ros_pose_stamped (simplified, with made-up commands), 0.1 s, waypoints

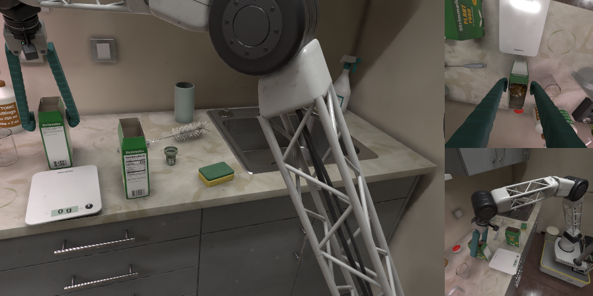R 814 655 1052, 41 4 -91, -10 100 0, 85. Camera -115 461 1471, 81 -30 -50, -31 -95 8
pose: {position: {x: 0.8142, y: 0.6553, z: 1.0520}, orientation: {x: -0.047, y: 0.977, z: 0.011, w: 0.209}}
gripper: {position: 0.0849}

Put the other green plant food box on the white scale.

pose: {position: {x: 0.8206, y: 0.6558, z: 1.0374}, orientation: {x: -0.040, y: 0.979, z: 0.009, w: 0.202}}
gripper: {position: 0.0747}
